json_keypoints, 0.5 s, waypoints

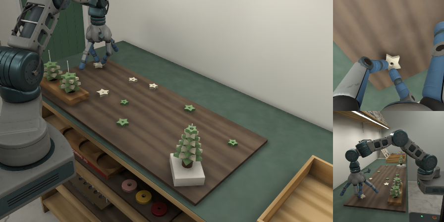R 582 344 46, 0 0 -100, -24 97 0, 9, tips 0 -14 158, 116 0 144, 0 14 158, -116 0 145. Base. Camera -202 -710 639, 64 54 -54, 67 -74 6
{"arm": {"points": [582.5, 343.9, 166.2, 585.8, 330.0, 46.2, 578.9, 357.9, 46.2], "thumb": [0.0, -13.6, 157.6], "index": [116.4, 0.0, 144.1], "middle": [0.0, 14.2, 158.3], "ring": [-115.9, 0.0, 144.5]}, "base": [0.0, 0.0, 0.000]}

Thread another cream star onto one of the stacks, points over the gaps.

{"arm": {"points": [520.6, 340.6, 255.2, 522.9, 330.8, 135.3, 518.1, 350.3, 135.2], "thumb": [0.0, 1.9, 148.6], "index": [103.4, 0.0, 152.5], "middle": [0.0, -10.3, 143.1], "ring": [-102.7, 0.0, 153.0]}}
